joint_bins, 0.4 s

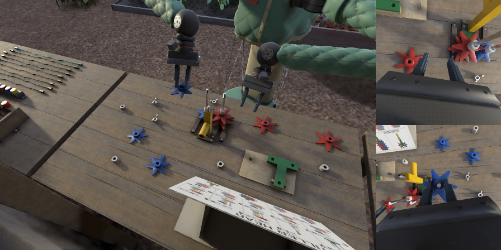R joints 101 25 -98 105 -110 63 -124, 812 101 210, 48 29 -83, 51 -86 0, 27. L joints 90 67 -101 138 47 -81 90, 630 300 91, 55 13 -83, 23 -97 0, 47. Torso joints 592. Camera 1178 544 698, -40 -47 -79, -71 70 -6

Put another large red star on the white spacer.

129 119 131 141 129 127 127 0 121 149 117 132 113 124 153 108 130
